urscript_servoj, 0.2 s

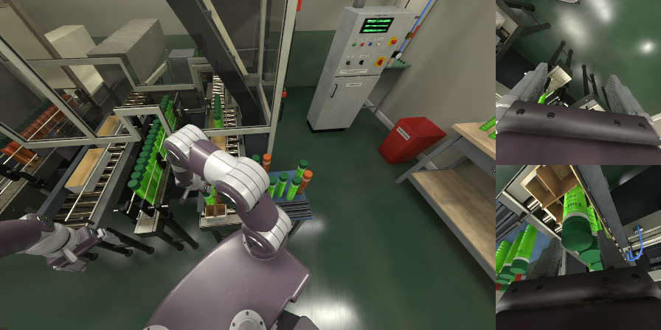R joints -9 28 44 87 -52 23 120, 453 -194 296, 14 -29 -95, 88 47 -1, 59. L joints 4 14 21 108 0 37 -4, 412 214 441, 0 0 -100, 0 100 0, 94. Torso joints 977. Base. Head -45 52. Camera -3 -53 1041, 43 -44 -79, -71 -71 0
servoj([-0.1617, 0.4926, 0.7689, 1.5257, -0.9128, 0.3990, 2.0988]) # right
rq_move(96) # right
servoj([0.0721, 0.2488, 0.3630, 1.8774, 0.0006, 0.6537, -0.0727]) # left
rq_move(0) # left
set_torso([0.977])
set_base([0.000, 0.000, 0.0000])
set_head([-0.7846, 0.9070])

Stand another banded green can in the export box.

servoj([-0.1166, 0.4336, 0.6830, 1.6414, -0.8142, 0.3969, 1.9369]) # right
rq_move(77) # right
servoj([0.0707, 0.2424, 0.3719, 1.8712, -0.0002, 0.6565, -0.0706]) # left
set_base([0.000, 0.000, -0.0001])
